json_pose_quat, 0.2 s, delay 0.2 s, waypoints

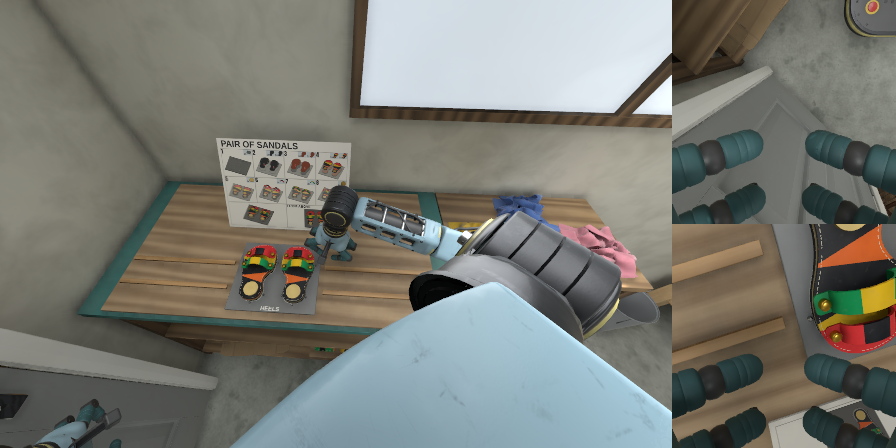R 389 -257 967, 15 4 -99, 85 51 15, 21, tips 19 -19 109, 19 19 109, -19 19 109, -19 -19 109. L 343 315 962, 17 0 -98, -98 0 -17, 22, tips 19 19 109, 19 -19 109, -19 -19 109, -19 19 109. Base. Head -40 53. Camera 109 -48 1565, 46 -39 -80, -64 -77 0
{"right": {"position": [0.389, -0.257, 0.967], "rotation": [0.054, 0.491, 0.868, 0.055], "gripper": 0.021, "thumb": [0.019, -0.019, 0.109], "index": [0.019, 0.019, 0.109], "middle": [-0.019, 0.019, 0.109], "ring": [-0.019, -0.019, 0.109]}, "left": {"position": [0.343, 0.315, 0.962], "rotation": [0.062, -0.703, 0.706, -0.061], "gripper": 0.022, "thumb": [0.019, 0.019, 0.109], "index": [0.019, -0.019, 0.109], "middle": [-0.019, -0.019, 0.109], "ring": [-0.019, 0.019, 0.109]}, "base": [0.000, 0.000, 0.000], "head": [-0.697, 0.926]}

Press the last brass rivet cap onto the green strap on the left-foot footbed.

{"right": {"position": [0.340, -0.316, 0.962], "rotation": [0.061, 0.706, 0.703, 0.060]}, "left": {"rotation": [0.063, -0.703, 0.706, -0.061], "gripper": 0.021, "middle": [-0.019, -0.018, 0.109], "ring": [-0.019, 0.018, 0.108]}, "head": [-0.695, 0.926]}
